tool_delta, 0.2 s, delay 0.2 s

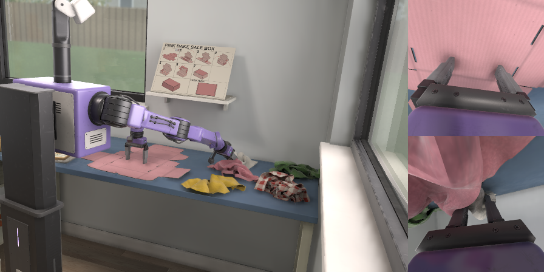R 192 587 1813, 52 62 59, -75 0 66, 40. L -312 614 1769, 0 100 0, -92 0 38, 94. Base. Camera 629, 2 25 97, 100 -7 0

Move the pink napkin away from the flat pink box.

R496500489500502500504 L500500507501500500500 B500500500
